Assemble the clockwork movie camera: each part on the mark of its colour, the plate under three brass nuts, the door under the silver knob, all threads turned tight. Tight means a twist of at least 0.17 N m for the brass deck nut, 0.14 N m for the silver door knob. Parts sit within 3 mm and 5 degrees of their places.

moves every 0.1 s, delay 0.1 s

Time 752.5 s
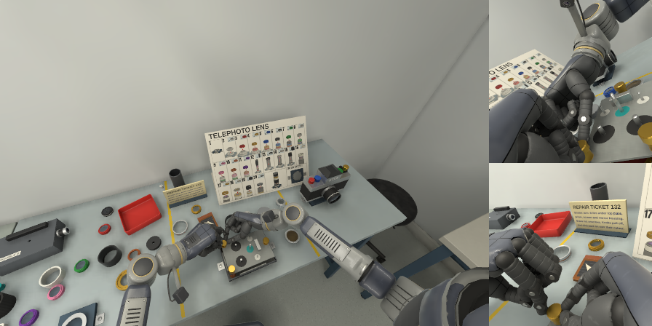C544 R484658320437559450438500578000t513540621i517552623m506545564r490543557l478541552e584624268 L479657317546583531441555441000t521456580i520464617m507456575r490460566l478461560e448632213

R498500498t502482503i498518502m500499507r500498508l500499504 L492503493i494469510
R498499499t503480503i498521503r500498506 L492501492i494471508
R500498501t502484502i499512502m500500502l500500502 L493497493i496482505
R503497502t501496500i500503500m500500502r500500502 L496493493500500500500i498490503
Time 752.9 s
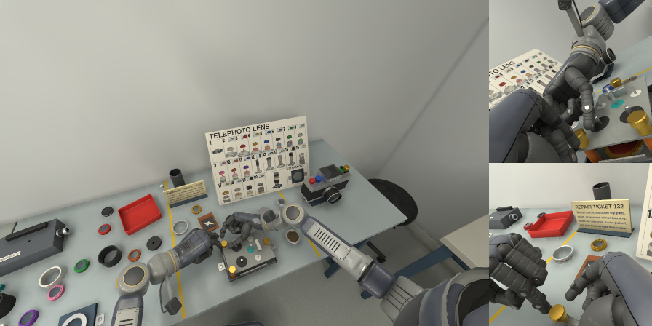C545 R484658319437559449437500578019t515523624i515571625m506544571r490540565l478540556e584624267 L476658312546583532441555441000t521456580i516444626m507456575r490460566l478461560e450631209

R504497501t500501500i500498500m500500502r500500501 L498489494i499496501
R504496501t500504500m500500502l501500501 L498489494i501507499
R503494501t499502500m500500502l501500501 L498489495i502512498
R502495500e504497504 L498492497i502512497
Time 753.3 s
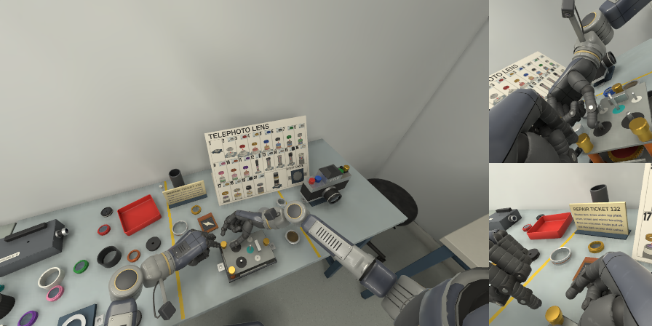C545 R485656320437559449437500578019t516523624i515570626m506543573r490540566l479540558e585623267 L474653310546583532441555441000t521456580i516443627m507456575r490460566l478461560e450630206

Rl500499501 Li501507498
Li501504499
Li500503499
Li500502500
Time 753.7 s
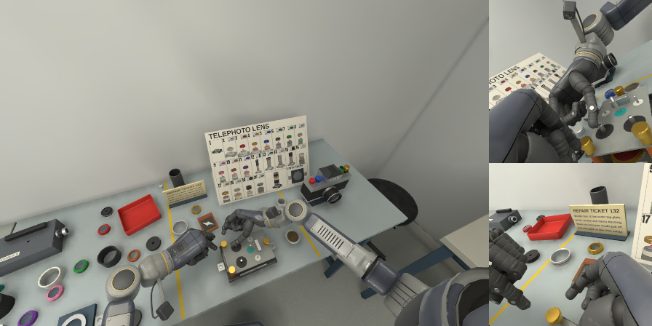C545 R485655320437559449437500578019t515523624i515570626m506543574r490540566l478539559e586623268 L474652310546583532441555441000t521456580i517451625m507456575r490460566l478461560e450630206

hold
hold
R499499498
R499499496
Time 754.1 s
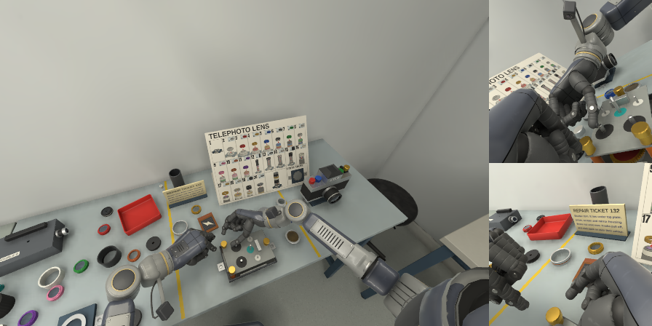C545 R485655320437559449437500578019t515523624i515570626m506543574r490540566l478539559e586623268 L474652310546583532441555441000t521456580i517453624m507456575r490460566l478461560e450630206

R500499496
hold
hold
R500490499 L500497499
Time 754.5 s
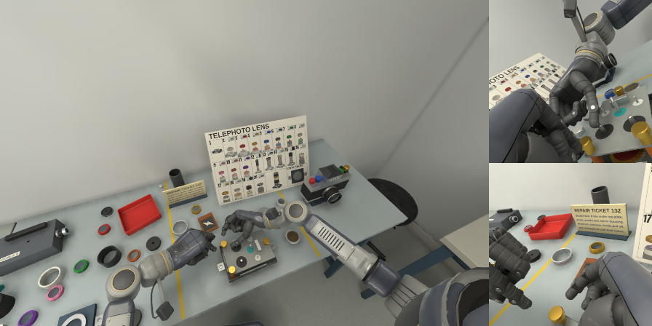C545 R485655319437559449437500578019t515523624i515570626m506543574r490540566l478539559e586623267 L474652310546583532441555441000t521456580i517453624m507456575r490460566l478461560e450630206

R500482499 L500495499
R500487499
R500495499
L499499499
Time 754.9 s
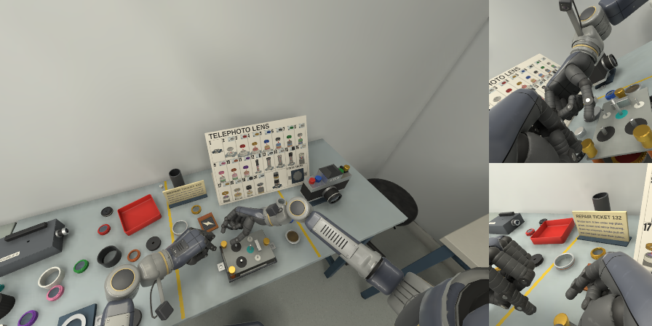C545 R485650319437559449437500578019t515523624i515570626m506543574r490540566l478539559e587621268 L474650310546583532441555441000t521456580i517453624m507456575r490460566l478461560e450630207

hold
R499500499 B499500500
L500500499 B491504500
B478512500
B466519500
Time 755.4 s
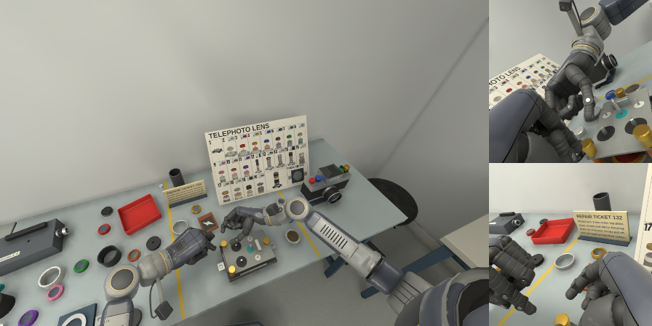C545 R485650318437558449437500578019t515523624i515570626m506543574r490540566l478539559e586621264 L473651309545583531441554441000t521456580i517453624m507456575r490460566l478461560e448630202

B460521501
B462520501
B471516500
B485508500
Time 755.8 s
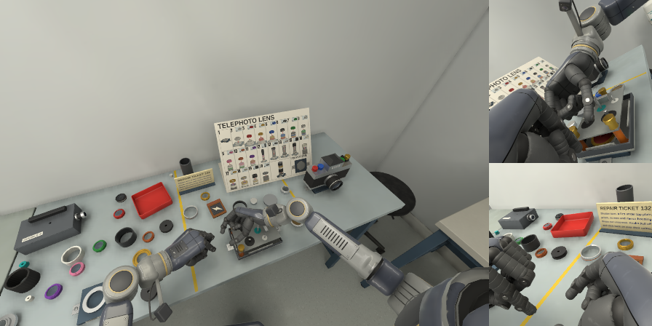C544 R485649320437559450437499578019t515523624i515570626m506543574r490540566l478539559e587622269 L474650310546583532441556441000t521456580i517453624m507456575r490460566l478461560e450630208

R503503507
hold
hold
hold
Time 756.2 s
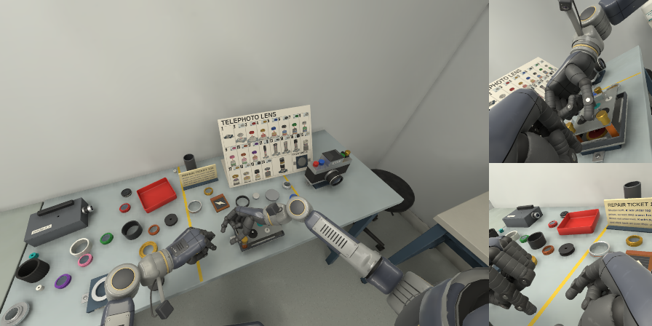C545 R485650319437559449437500578019t515523624i515570626m506543574r490540566l478539559e587621267 L474651309546583531441555441000t521456580i517453624m507456575r490460566l478461560e450630206

hold
hold
hold
hold
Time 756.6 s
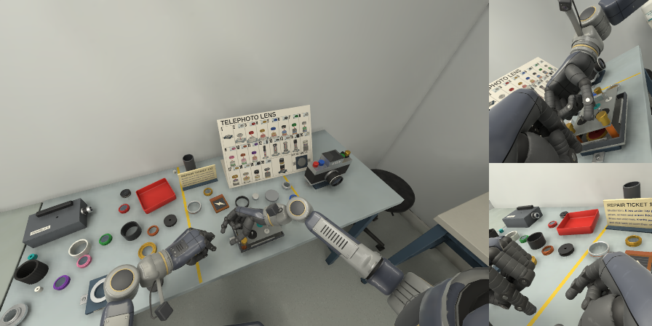C545 R485650320437559450437500578019t515523624i515570626m506543574r490540566l478539559e587622269 L474650310546583532441555441000t521456580i517453624m507456575r490460566l478461560e450630207

hold
hold
Le495500499
Le489500497
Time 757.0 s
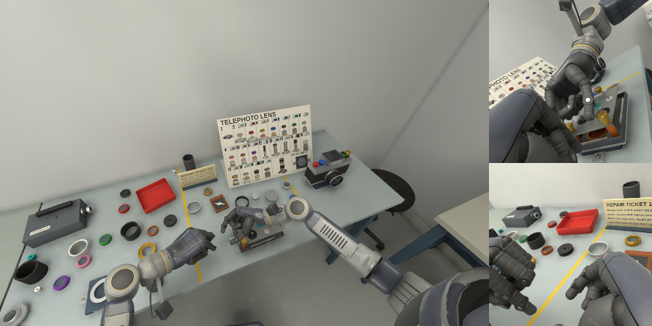C545 R485650319437559449437500578019t515523624i515570626m506543574r490540566l478539559e587621268 L474650310546583532441555441000t521456580i517453624m507456575r490460566l478461560e449630206

Le485499497
Le483499497
Le483499497
Le483499497
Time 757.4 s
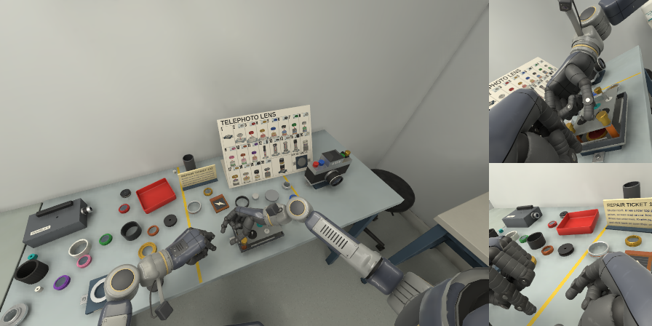C545 R485650319437559449437500578019t515523624i515570626m506543574r490540566l478539559e587622268 L474650310546583532441555441000t521456580i517453624m507456575r490460566l478461560e442629205

Le482498498
Le482497498
Le481497498
Le480497499
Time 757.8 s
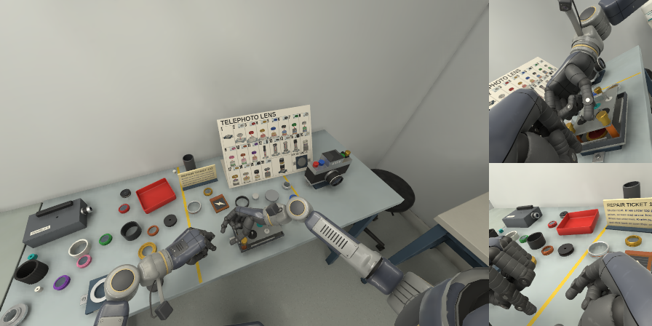C545 R485650319437559449437500578019t515523624i515570626m506543574r490540566l478539559e587622268 L474650310546583532441555441000t521456580i517453624m507456575r490460566l478461560e434628204

Le479496500
Le478495500
R502498500 L502499500500499500500e480496501
R509494505500497500500 L511495504500496500500e489498502
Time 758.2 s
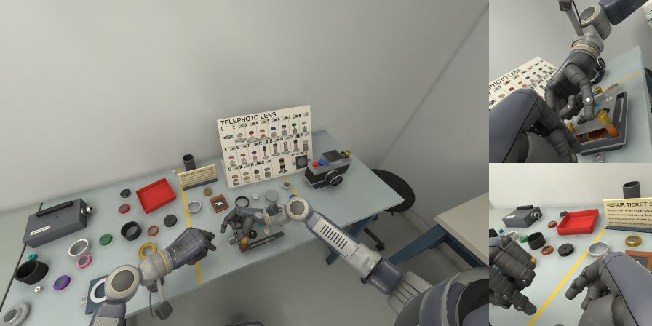C545 R485650319437559449437500578019t515523624i515570626m506543574r490540566l478539559e587622268 L474650310546583532441555441000t521456580i517453624m507456575r490460566l478461560e427627204

R517491510500495500500 L521492509500492500500e498501504
R525493515500493500500 L531494513500489501500
R530495518500492500500 L536496515500487501500
R530496518500491500500 L535496515501486500500
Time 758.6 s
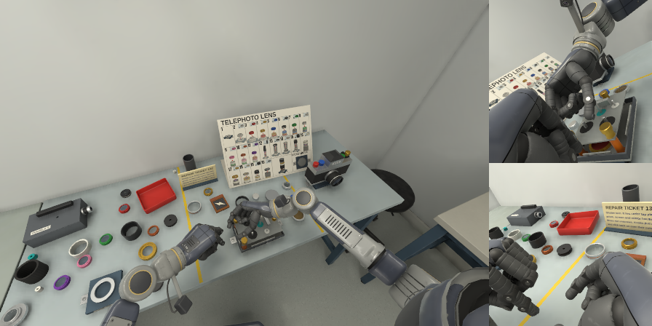C545 R494647325441559444431500572019t515523624i515570626m506543574r490540566l478539559e590618274 L484649315541584536449554433000t521456580i517453624m507456575r490460566l478461560e426628208

R526498516500492500500 L532498513501487499500
R524499515500493500500 L530500512500489500500
R524500514500493500500e502487519 L529500512500490500500
R524501514500493500500 L529500512500489500500
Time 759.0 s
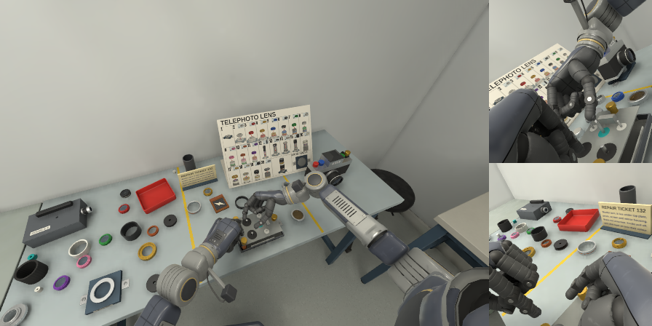C545 R506647332448559438423500564019t515523624i515570626m506543574r490540566l478539559e590612282 L498648321533583544462554425000t521456580i517453624m507456575r490460566l478461560e436632213

R523502514500493500500 L530502512500489500500
R523503514500493500500 L530502512500490500500
R525506516500492500500 L532503513500489500500
R526509517500492500500 L534505514501487500500
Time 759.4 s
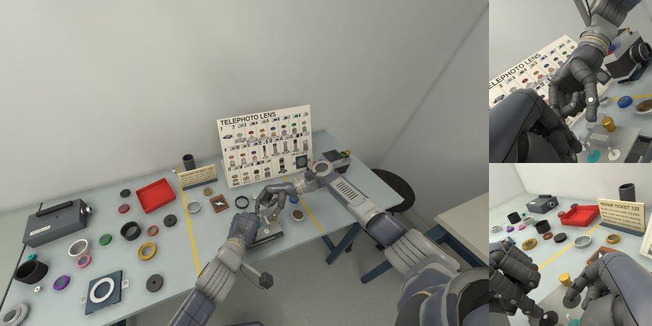C545 R517648338455558432416500555019t515523624i515570626m506543574r490540566l478539559e588607290 L511649327526584548474554420000t521456580i517453624m507456575r490460566l478461560e440636227

R521512513500494500500 L529506513501488500500
R513514508500496499500 L522506509501491499500
R506510502 L512504504500495499500
R501503498501499500500
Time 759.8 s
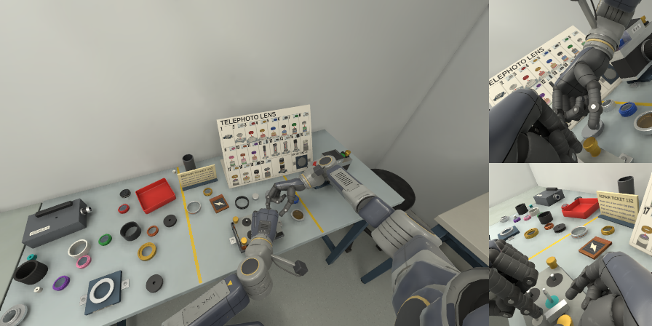C545 R525653343461558429412500548019t515523624i515570626m506543574r490540566l478539559e583604296 L522652332518583553487555417000t521456580i517453624m507456575r490460566l478461560e441635246

hold
R499499499 L499500498
hold
hold
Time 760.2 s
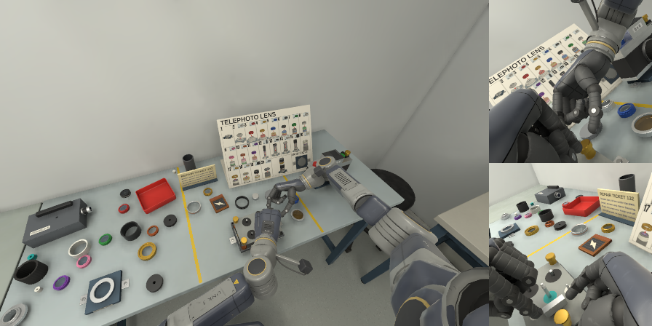C545 R526654343461559429412499547019t515523624i515570626m506543574r490540566l478539559e583604297 L523652333518583552488555417000t521456580i517453624m507456575r490460566l478461560e441635247

hold
R499499498
L499498498
L498498498
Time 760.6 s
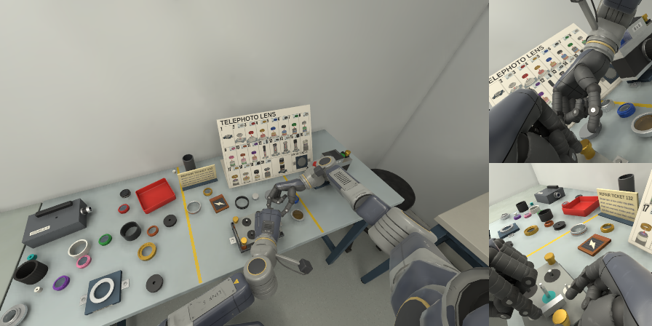C545 R526654343461559429412499548019t515523624i515570626m506543574r490540566l478539559e583604297 L523652333518583552488555417000t521456580i517453624m507456575r490460566l478461560e441635247

hold
hold
R499503497500500499500 L499504500501500500500
R498506496 L499508501
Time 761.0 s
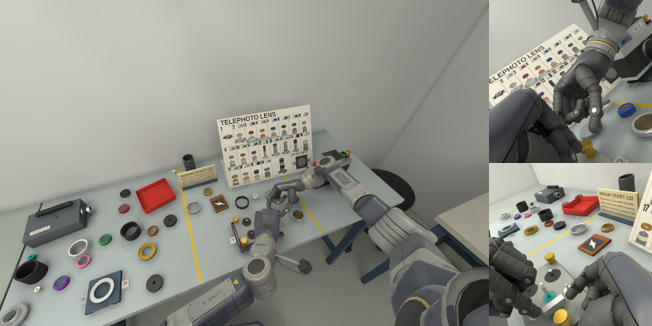C545 R526654343461559429412500548019t515523624i515570626m506543574r490540566l478539559e583605297 L523652333518583552488555417000t521456580i517453624m507456575r490460566l478461560e441635246

R497507495 L499510502
R497507495 L498509502
R498504495e500499501 L498507501
R498502496e501498501 L499505499
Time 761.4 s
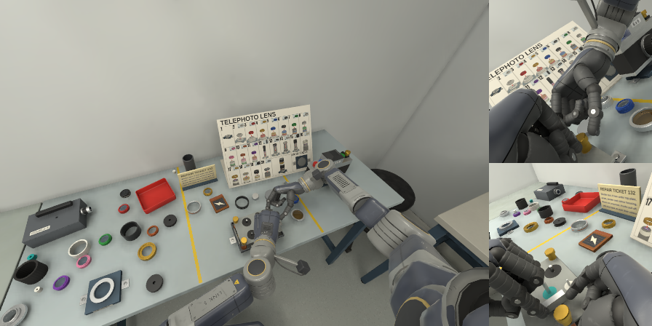C545 R525657342462559429412500548019t515523624i515570626m506543574r490540566l478539559e582606296 L522656334517583553488555417000t521456580i517453624m507456575r490460566l478461560e441635246

hold
hold
L499499499
hold
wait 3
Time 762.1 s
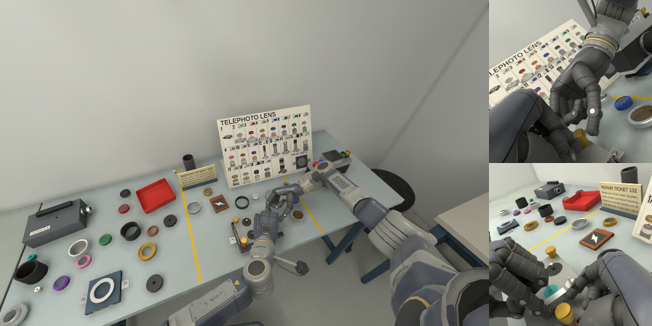C545 R525658341462559429412500548019t515523624i515570626m506543574r490540566l478539559e583606296 L522658334518583553488555417000t521456580i517453624m507456575r490460566l478461560e441635246

hold
R498498498
hold
R499499499
hold
L499500500
L500499503
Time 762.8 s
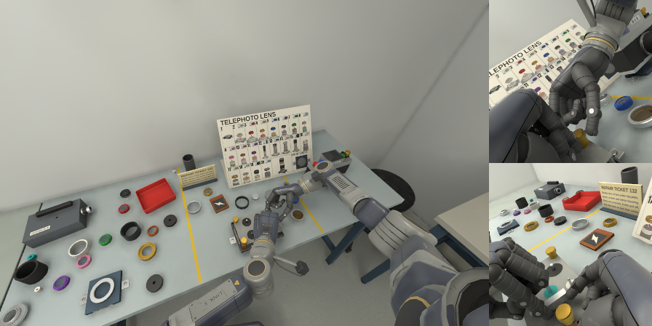C545 R525658341462559429412500548019t515523624i515570626m506543574r490540566l478539559e583606296 L522658334518583553488555417000t521456580i517453624m507456575r490460566l478461560e441635246

L500499507
L500499508
L500500508i500498501
L501500508i499494502
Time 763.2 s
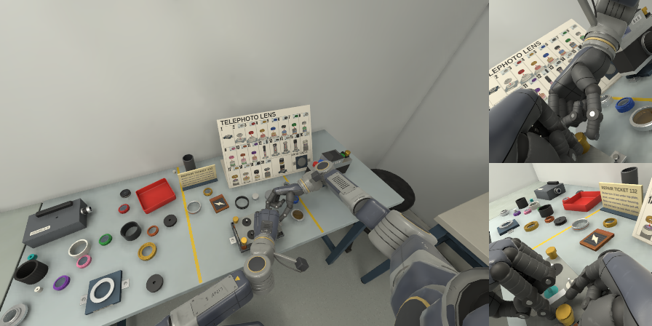C545 R525658341462559429412500548019t515523624i515570626m506543574r490540566l478539559e583606296 L523657337518583553488555417000t521456580i518458622m507456575r490460566l478461560e442635249

L501500509i499492503
L500501508i498488505
L500501507i498488505
hold
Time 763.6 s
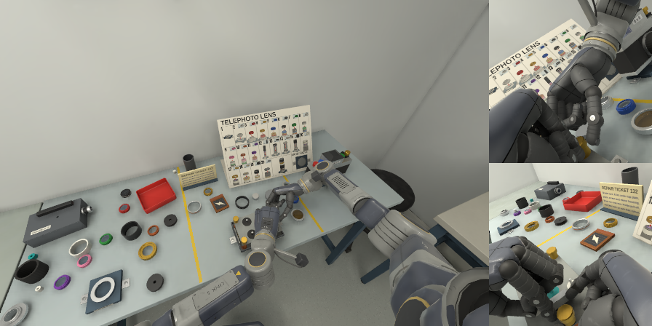C545 R525658342462559429412500548019t515523624i515570626m506543574r490540566l478539559e583606297 L523657339518583553487555417000t520457580i519464619m507456575r490460566l478461560e442635251

Li497486506
Li497484506
hold
Rt500504500i500495500 Li496481508
